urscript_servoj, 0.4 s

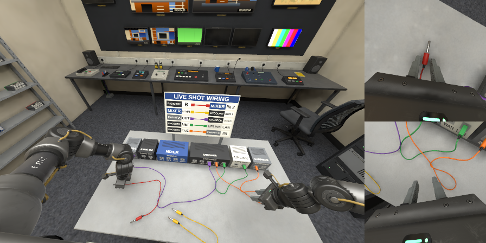R joints 65 70 -110 126 -30 -31 84, 366 -334 130, 29 25 -92, 65 -76 -1, 35. L joints 68 36 -123 90 -65 -26 -110, 397 407 15, -7 36 -93, 98 18 0, 25. Torso joints 917. Base. Camera 133 8 800, 74 7 -67, 9 -100 0
servoj([1.1366, 1.2260, -1.9194, 2.1940, -0.5295, -0.5339, 1.4609]) # right
rq_move(175) # right
servoj([1.1942, 0.6268, -2.1546, 1.5706, -1.1310, -0.4551, -1.9144]) # left
rq_move(196) # left
set_torso([0.917])
set_base([0.000, 0.000, 0.0000])

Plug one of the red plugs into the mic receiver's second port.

servoj([1.1984, 0.6294, -2.1539, 1.5775, -1.1351, -0.4557, -1.9105]) # left
rq_move(255) # left
set_base([0.000, 0.000, 0.0002])
